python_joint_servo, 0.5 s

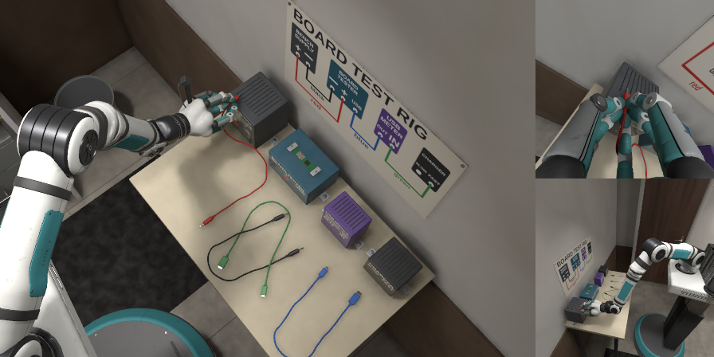R joints -43 68 89 45 -49 91, 674 396 146, 91 13 -40, 1 -96 -29, 6, tips 0 -13 146, 14 -5 145, 8 8 145, -4 7 143, -10 -3 145. Torso joints 842. Base. Camera 385 -274 1369, 20 33 -92, 85 -53 -1
arm.servo_j([-0.759, 1.195, 1.552, 0.787, -0.854, 1.584])
arm.gripper.move(0.006)
arm.move_thumb(0.000, -0.013, 0.146)
arm.move_index(0.014, -0.005, 0.145)
arm.move_middle(0.008, 0.008, 0.145)
arm.move_ring(-0.004, 0.007, 0.143)
arm.move_little(-0.010, -0.003, 0.145)
torso.move(0.842)
base.move(0.000, 0.000, 0.000)

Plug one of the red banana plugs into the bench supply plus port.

arm.servo_j([-0.801, 1.182, 1.642, 0.796, -0.918, 1.633])
arm.gripper.move(0.000)
arm.move_thumb(0.000, -0.002, 0.140)
arm.move_index(0.000, -0.001, 0.137)
arm.move_middle(-0.001, -0.001, 0.137)
arm.move_ring(0.002, -0.002, 0.137)
arm.move_little(0.004, 0.001, 0.136)
